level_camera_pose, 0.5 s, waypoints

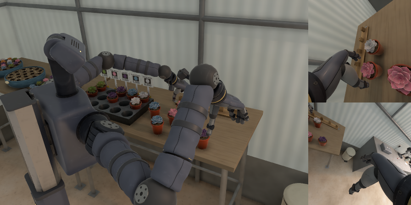R 183 486 702, 0 100 0, 80 0 59, 96, tips 15 -12 123, 21 106 124, 4 106 125, -13 107 122, -28 104 102. L 120 760 1380, -4 96 27, -99 0 -14, 83, tips 15 2 124, 24 -95 125, 7 -96 125, -10 -41 66, -21 -39 60. Base. Camera 875, -3 49 87, 100 6 0
R546622426500600500580500559096t500500500i500500500m500500500r500500500l500500500 L530690595496596527401500486083t500500500i500500500m500500500r500500500l500500500 B500500500

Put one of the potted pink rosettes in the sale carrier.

R546622425 L530695595496596527401500486083m500499500
